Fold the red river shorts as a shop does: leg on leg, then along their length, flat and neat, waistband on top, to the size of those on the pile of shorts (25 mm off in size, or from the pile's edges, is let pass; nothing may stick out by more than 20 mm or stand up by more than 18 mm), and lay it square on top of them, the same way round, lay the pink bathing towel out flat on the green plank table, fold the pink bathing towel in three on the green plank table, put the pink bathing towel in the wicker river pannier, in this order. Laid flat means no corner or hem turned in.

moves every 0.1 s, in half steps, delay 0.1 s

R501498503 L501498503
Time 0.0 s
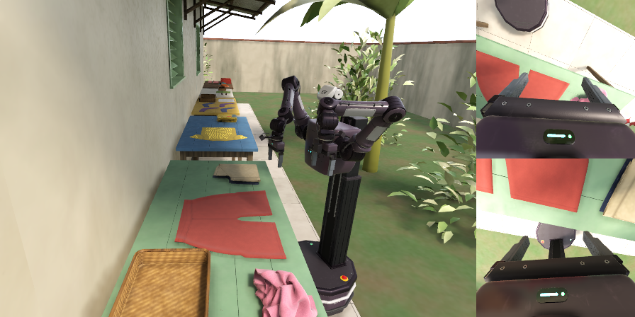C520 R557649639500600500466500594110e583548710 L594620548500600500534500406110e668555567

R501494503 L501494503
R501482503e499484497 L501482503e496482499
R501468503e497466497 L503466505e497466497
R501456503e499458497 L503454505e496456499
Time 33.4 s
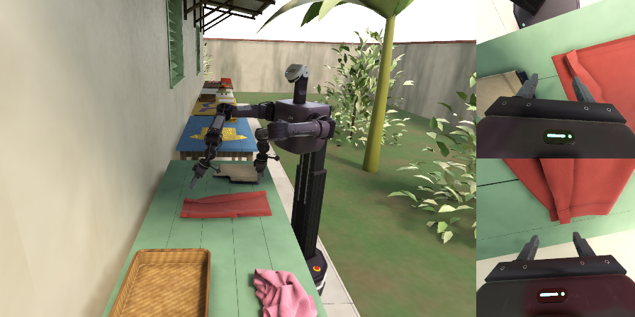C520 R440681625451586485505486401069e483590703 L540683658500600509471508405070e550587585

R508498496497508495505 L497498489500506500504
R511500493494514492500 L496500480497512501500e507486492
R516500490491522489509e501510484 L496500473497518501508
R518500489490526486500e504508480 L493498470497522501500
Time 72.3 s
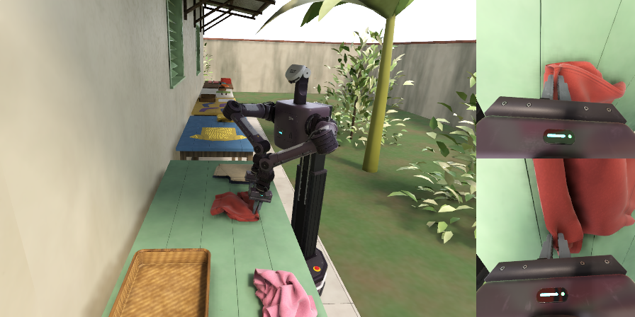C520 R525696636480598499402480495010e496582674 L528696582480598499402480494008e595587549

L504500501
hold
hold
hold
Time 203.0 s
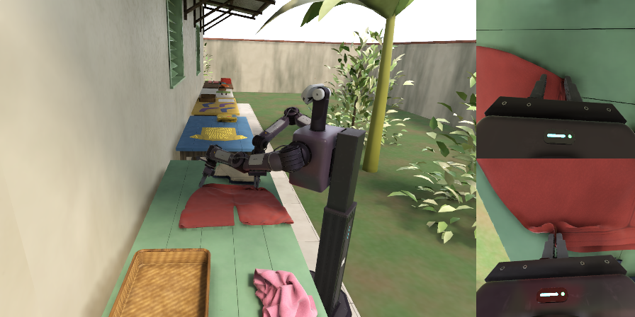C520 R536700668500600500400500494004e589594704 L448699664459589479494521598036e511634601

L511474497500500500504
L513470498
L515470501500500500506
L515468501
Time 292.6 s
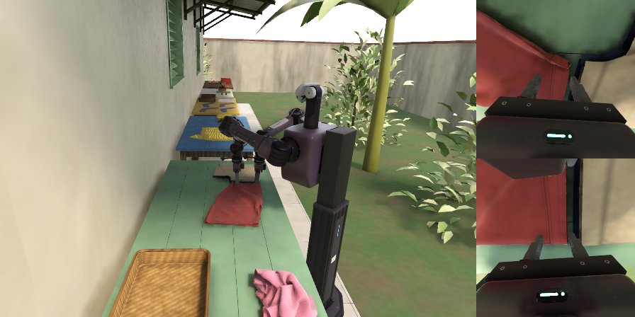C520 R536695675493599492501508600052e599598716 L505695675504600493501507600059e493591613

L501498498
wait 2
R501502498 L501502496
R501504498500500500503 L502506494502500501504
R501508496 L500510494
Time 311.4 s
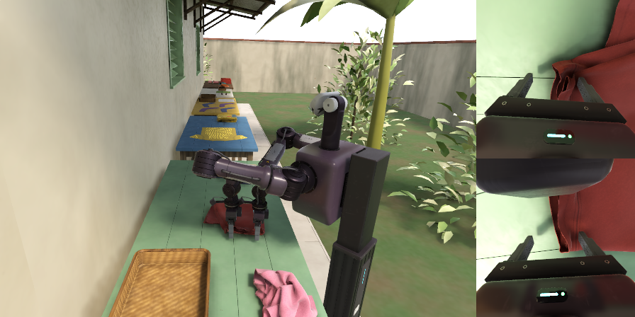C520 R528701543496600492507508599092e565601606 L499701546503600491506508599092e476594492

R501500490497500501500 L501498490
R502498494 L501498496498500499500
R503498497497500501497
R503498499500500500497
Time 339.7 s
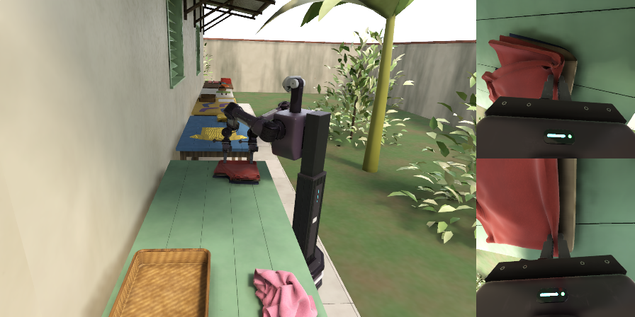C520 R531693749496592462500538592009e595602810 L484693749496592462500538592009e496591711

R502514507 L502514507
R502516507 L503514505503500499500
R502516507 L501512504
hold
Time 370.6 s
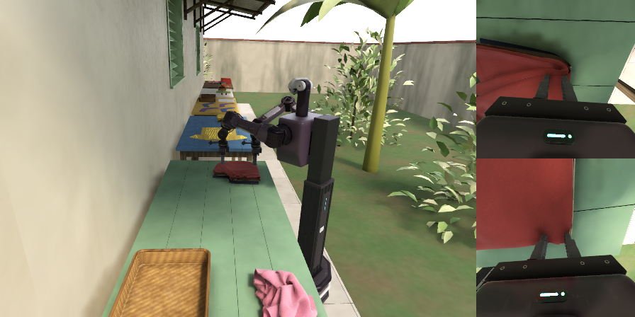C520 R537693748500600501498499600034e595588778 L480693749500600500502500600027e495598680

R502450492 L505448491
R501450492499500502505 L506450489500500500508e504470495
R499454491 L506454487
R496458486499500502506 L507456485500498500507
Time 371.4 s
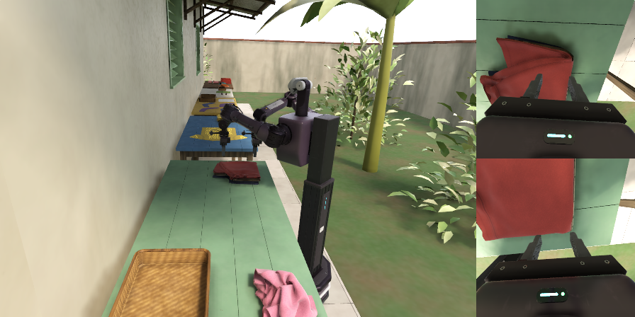C520 R535674743497600500498500600058e599579777 L481674744500600500501500600054e492585671

R488464460499500504500 L517464455e495470465
R487468456501502504505 L520466452500500500506e494472460
R485472455 L520472452e496474461
R486476458499500502500 L517478455498500499503e499476464
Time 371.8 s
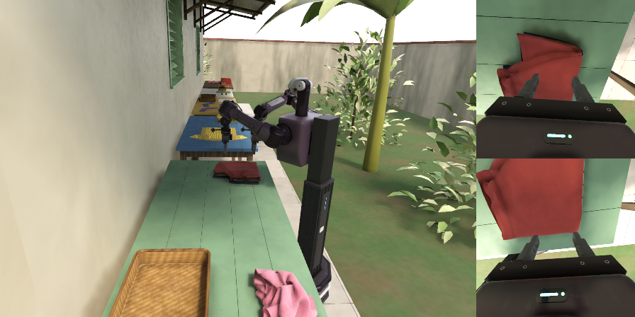C520 R532666734494600500499500600068e596575773 L485666734500600501500499600067e490578661

R490482467499500502500 L514482464e500484475
R493488477499500502500 L512488477
L508494488500498500500
R501498498
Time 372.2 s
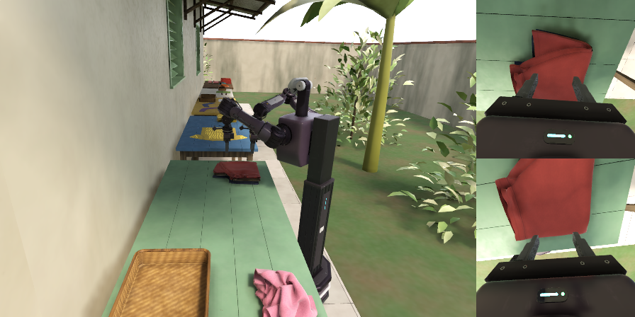C520 R529662727493600500499500600068e592573769 L488662726500600500500500600070e490574654

hold
hold
R510496503500496500500 L506496496500498500500
R514492509500492500497 L511494493500494500496
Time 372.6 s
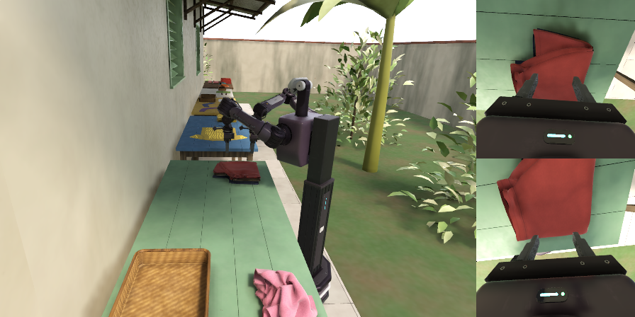C520 R529662727493600500499500600068e592573769 L488662726500600500499500600070e490574653

R522488516500488500500 L516488489500490500500e506488496
R529486520501484498500 L520484483500486500493e509478490
R534484526501482496500 L523482480500484500500e506482487
R535484528501480496495e535480507 L526482479500482500497
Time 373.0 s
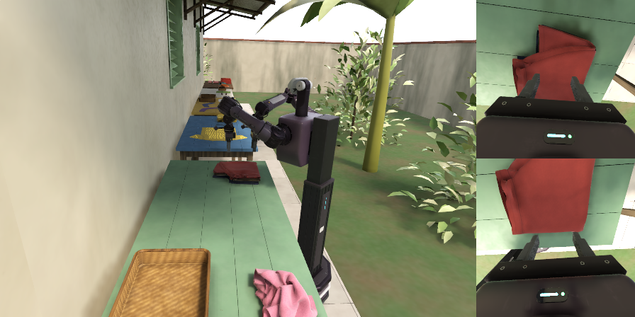C520 R533660730494600499490500600065e597572771 L491660723500600500492500600063e491571651

R535484528501478498500e540480507 L526482477500482500500
R536482526501478498497 L525482476500482500497e505490485
R537482527501478496500 L524482478500482500500e507486485
R537482527501478496497 L526480479500482500496e509484486
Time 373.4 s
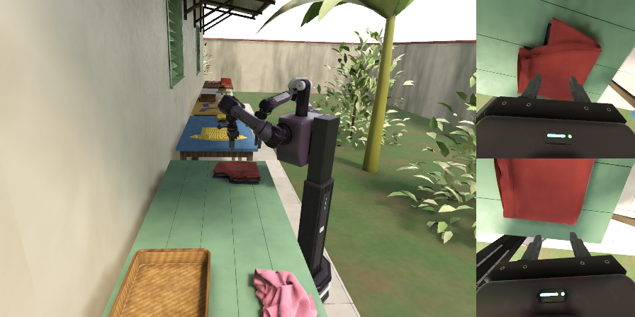C520 R541656736496600499474500597057e606568774 L496656719500600500478500598057e491569646

R535482528501478496500e538480500 L524482478498482499500e506488487
R535482528501480496497e540472492 L525484476498482499500e504492487
R532482525501480498500e538480493 L524482478500484500500e509486486
R529484522503482499500 L521484482500486500497e513482487
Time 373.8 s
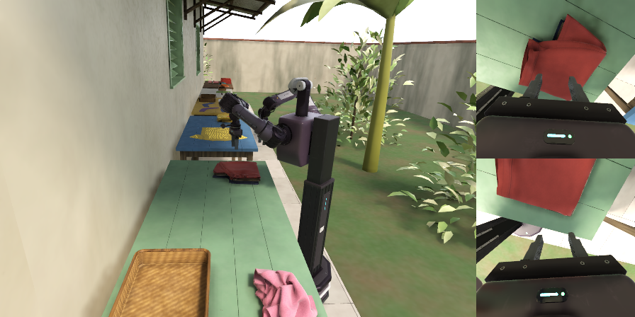C520 R548652743498600499458500591051e616563774 L501652714500600500464500593053e492566641

R524488516503488499500 L515488486500488500500e509488492
R515492511501492498500 L511492491500492500500e503496497
R507496504
hold
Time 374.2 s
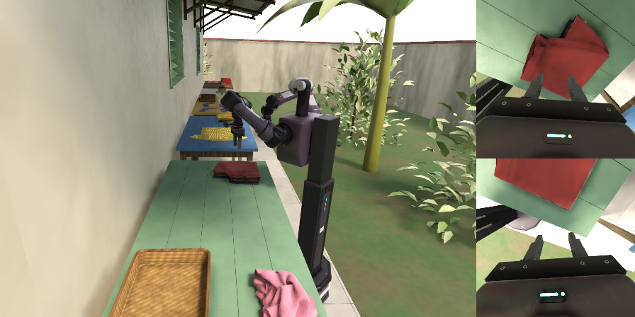C520 R553650747499600500449500586051e622562774 L505650711500600500456500590050e494563638

R503500499
hold
L503498497
hold
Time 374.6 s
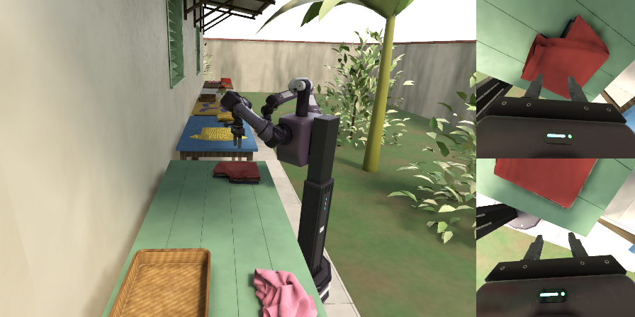C520 R553650747500600500448500586051e622562774 L505650711500600500456500590050e494563638

hold
hold
R501498498
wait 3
B499503502
B496507504
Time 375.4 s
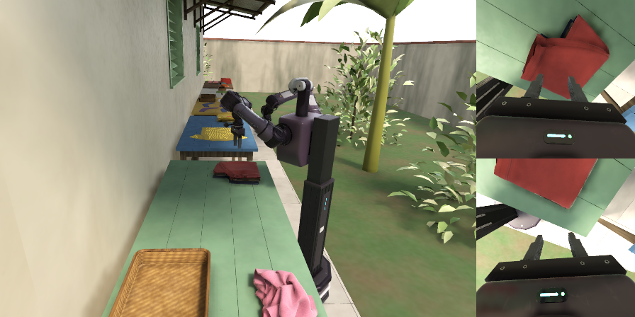C520 R553650747500600500448500586051e622562774 L505650711500600500456500590050e494563638

B493511507
R501498492 B490516510
B488521513
B485525515
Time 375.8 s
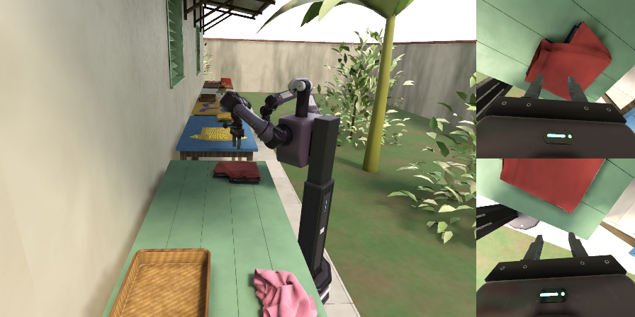C520 R551650741500600500447500585051e618562769 L503650704500600500454500589050e494563630

B483529517
B480533520
B478537523
B476540525
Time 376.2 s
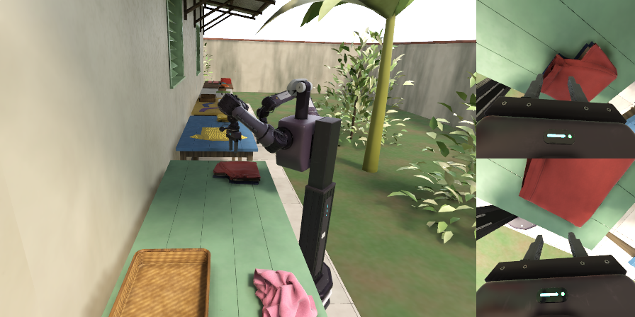C520 R543650723500600500442500582051e609562755 L497650684500600500449500586050e492563610

B474544527
B471547529
B469550531
B468552532
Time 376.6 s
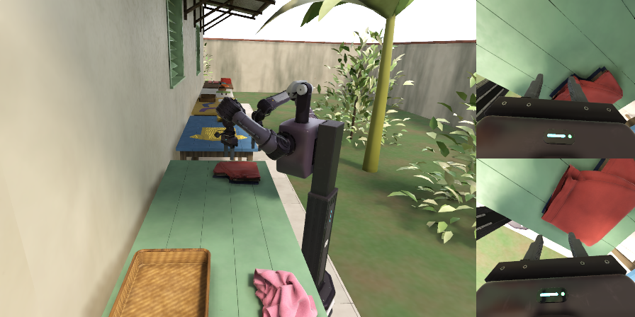C520 R534650696500600500435500576051e597562733 L491650652500600500442500582050e493563578

B467555534
B465557535
B464558536
B463559537
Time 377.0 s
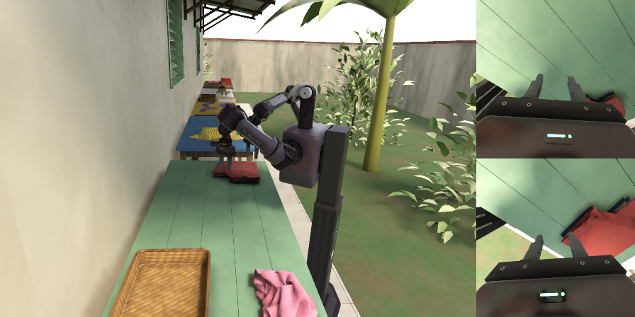C520 R525650660500600500428500569051e584562703 L488650612500600500434500575050e497563539

B463560537
B462561537
B462561538
B462561539
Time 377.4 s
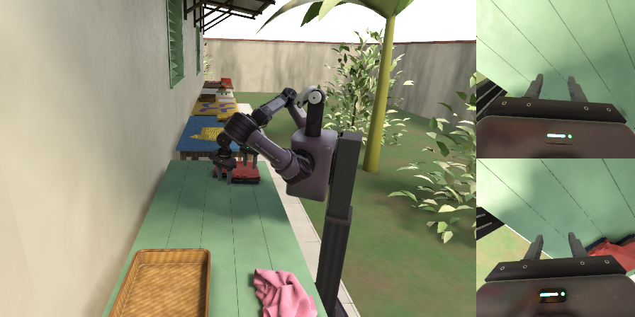C520 R520650619500600500420500560051e574562669 L489650567500600500426500567050e506563496

B463561538
B463560537
B463559536
B464557535
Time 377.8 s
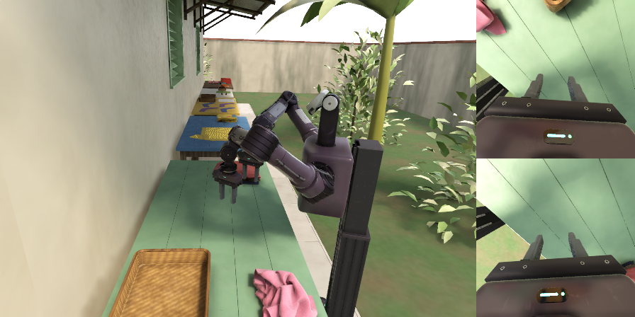C520 R520650577500600500414500550051e567562634 L495650522500600500418500558050e521563454

B466556534
B467554534
B469551532
B471548530
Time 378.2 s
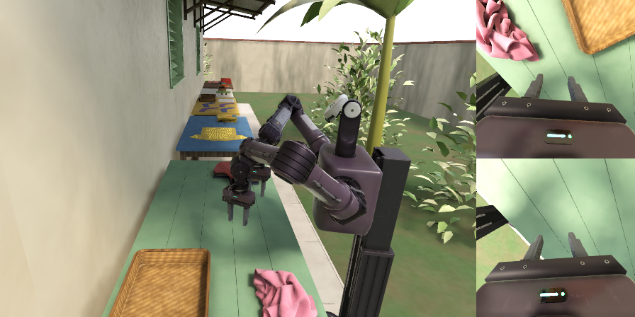C520 R525650540500600500409500541051e565562601 L505650482500600500413500549050e538563417

B472546528
B474543526
B476539524
B479535522
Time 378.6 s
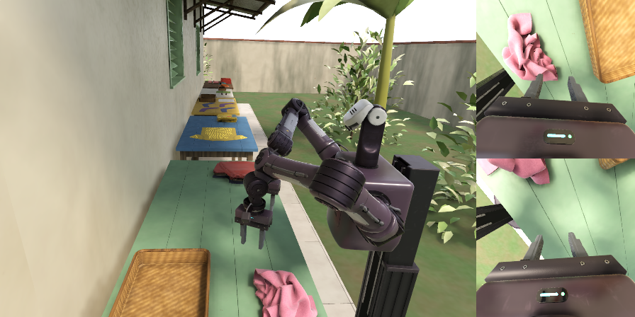C520 R531650509500600500405500533051e566562574 L517650450500600500409500541050e556563388

B481531519
B484528517
B487523514
B489519512
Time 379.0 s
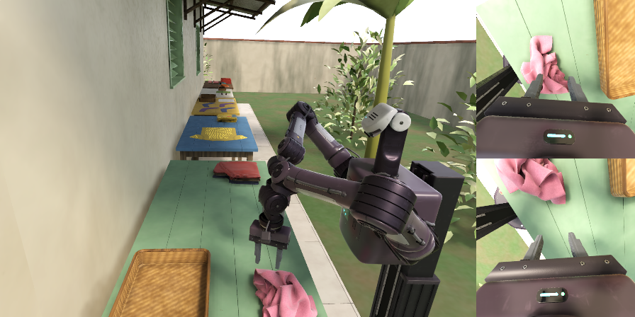C520 R537650488500600500404500527051e568562555 L527650429500600500406500535050e569563369

B491514509
B494510506
B497505503
hold
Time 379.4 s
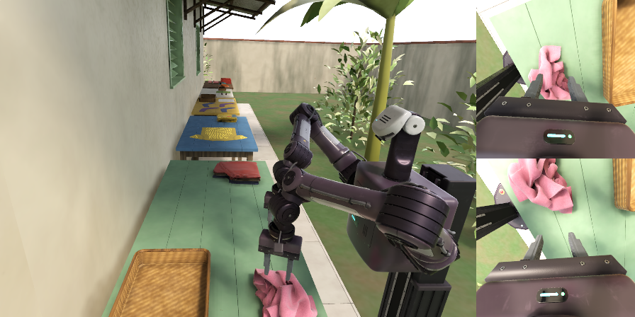C520 R541650479500600500403500524051e570562547 L532650419500600500405500532050e576563361

hold
hold
hold
hold
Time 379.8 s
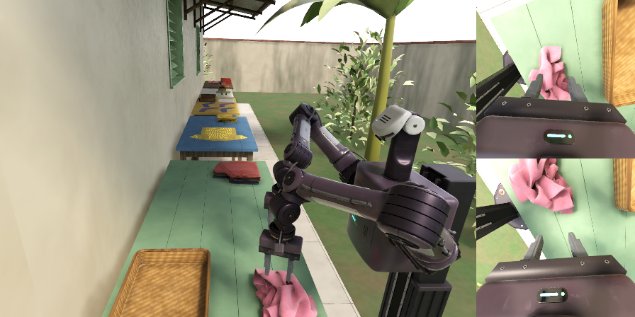C520 R540650479500600500403500524051e570562546 L532650419500600500405500532050e576563360

hold
hold
hold
R505500497 L500500500500504500500
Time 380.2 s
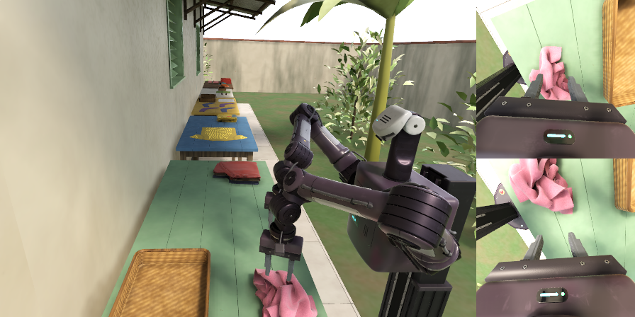C520 R541650479500600500403500524051e570562546 L532650419500600500405500532050e577563360

R510500495500498500497 L501500498500510500500
R516500490500496500500 L499500496500518500500
R520502485500494500500 L498502493500526500500
R522506484500494500500 L496504492500530500500
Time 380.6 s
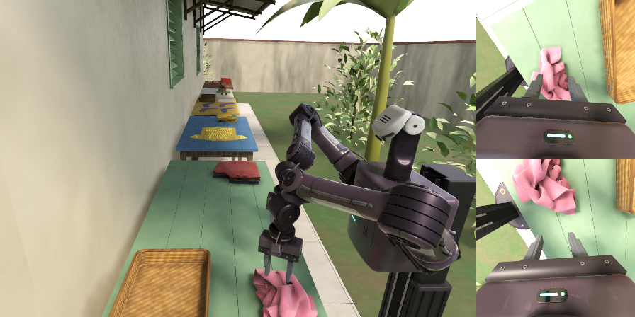C520 R543650477500600500402500522051e569562546 L531650418500600500409500542050e577563360

R523508482500494500496 L496508492500530500497
R523510482500494500500 L496512492499532502500
R523514482500494500500 L496514494499532502500
R525516481500494500500 L497516495500532500500
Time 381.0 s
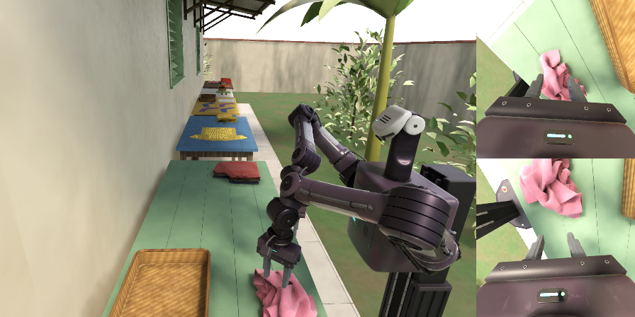C520 R547652473500600500401500517047e568562543 L530652416500600500422500563047e576564360

R525518483500494500500 L497518495500532500500e496500505
R523520482500494500500 L497520495500532500500e496498505
R521520480498494499497 L497520495500532500500
R521522480498494499500 L497522495500532500500
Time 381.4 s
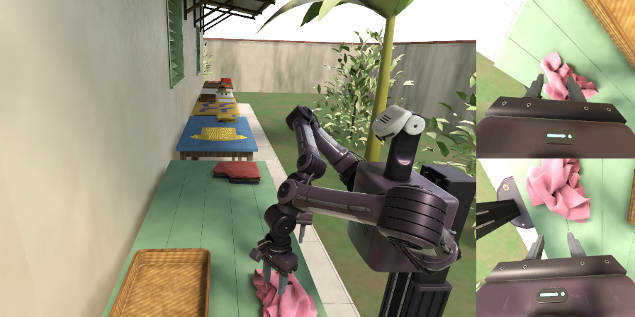C520 R552657469500600500401500512047e565563539 L529657415500600500440500580047e576564360

R523524482500494500500 L499524496500530500497
R523526482500494500500 L499524497500530500500e486518498
R521526480500494500500 L499524497499532502500e483524494
R519526479500494500500 L499526497500532500500e485520495
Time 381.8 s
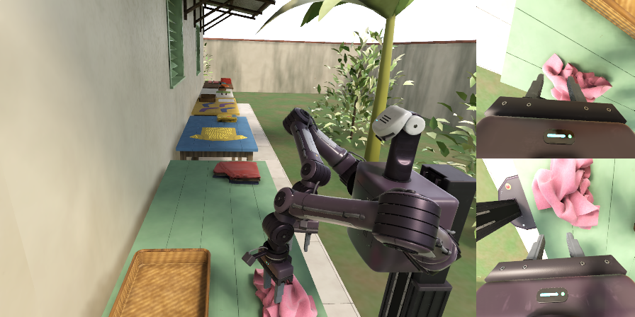C520 R557663464500600500400500508044e561564534 L528662414500600500461500592047e574566360

R521526480500494500500 L499528497500532500500e484520497
R521528480500494500500 L499528497500530500500e486520498
R521532480498496499497e485510468 L501530498500530500500e486522498
R521536482497496501500 L499536497499530502500e484524499
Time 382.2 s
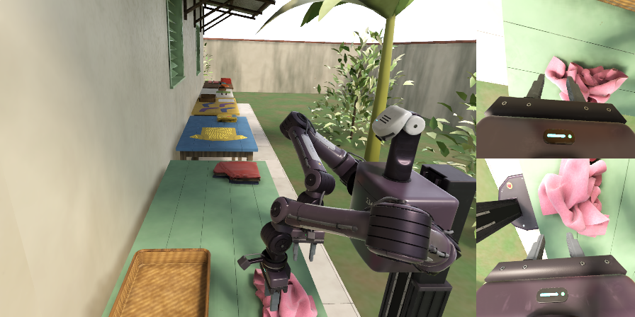C520 R561669459500600500400500503044e557567527 L527669413500600500485500599044e571570359

R519542481499496502500 L500542500500530500497e480530498
R519548479500496500500 L500548500500528500500e478538497
R518550476500494500500 L498550499500528500496e478540495
R517548480 L500548500500528500500e481534500
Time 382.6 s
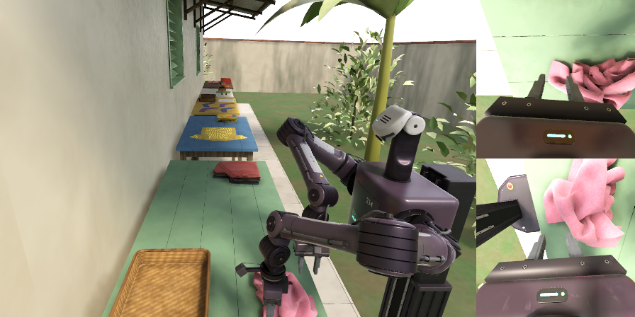C520 R565679454500600500400500500041e554570518 L527679413500600500508500600040e567577358

R516544482500496500500 L502544501501524503500e485530499
R513534487 L501534503501518503500e488530498
R511522493 L501520503500512500500e490524499
R505510497 L501508503e494512500
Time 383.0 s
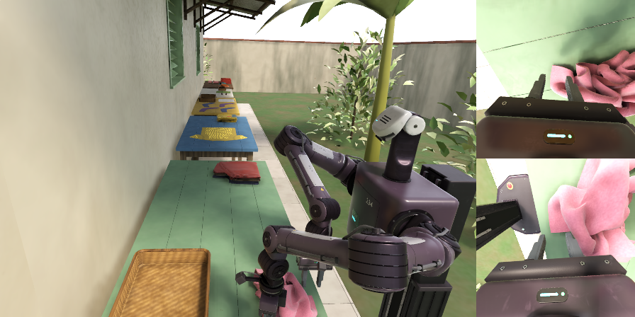C520 R568688450500600501400500497041e550576509 L526688412500600500525500597040e564584358

L502502501e495508503
hold
hold
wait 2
R501498503
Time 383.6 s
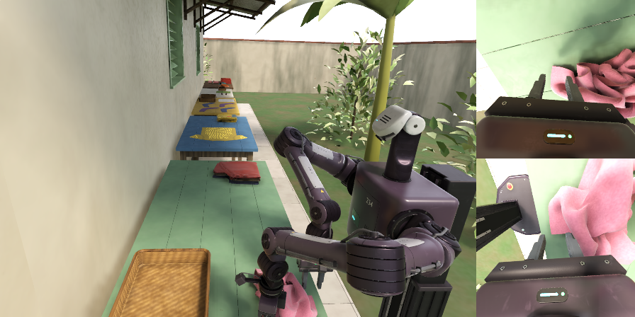C520 R568689450500600500400500497041e550577508 L526689412500600500526500597040e563586357

R501498504
hold
hold
hold
R502504501 L504502501500502500500
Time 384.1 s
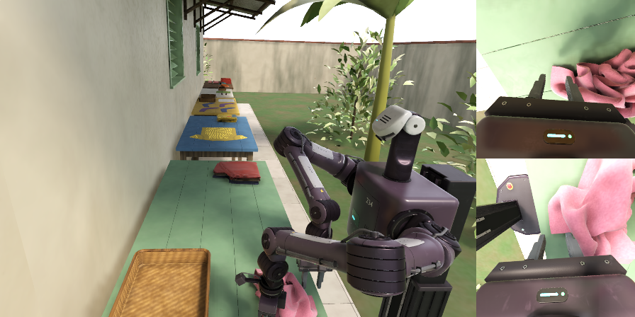C520 R568689450500600500400500497041e550577508 L526689412500600500526500597040e563586357

R501508503499500502497 L506506502500502500497
R503512503499500504500 L508514501502500501500
R504518501499500504494 L511518499503500499500
R504522501 L511520499503502499500
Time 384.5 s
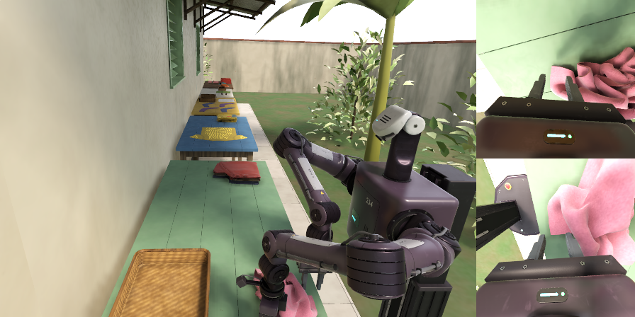C520 R568691451499600500400499497036e549578508 L527692412500600501527499596040e563587357

R503524503499500504500 L508522501504502499496
R501524503 L508524501
R501524503501500504500 L508524501503500499500
R503524503 L505524504
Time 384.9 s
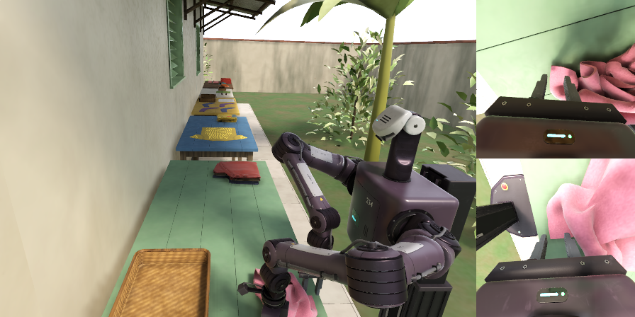C520 R568697451496600500400496497035e548581505 L529697412501600504528496596033e563590355

R504524501499500502497 L504524501502500501500
R501522503 L501522503
R501520503 L501520503
R502516501 L502514501e496520499
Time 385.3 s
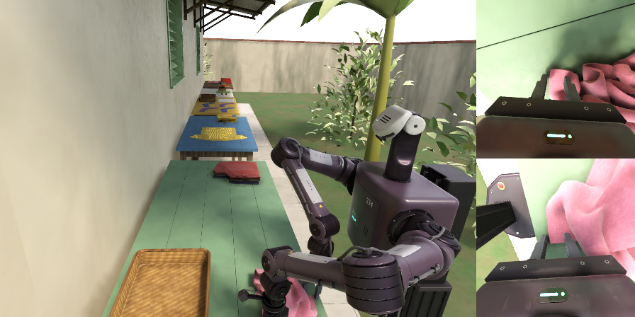C520 R568702451495600500400495497034e547585502 L529703412501600505528495596033e562593355

R504510501 L502510501e500520494
L502506501500500500497e499514496
L502504501500500500496
R501504503 L502504501498500499508
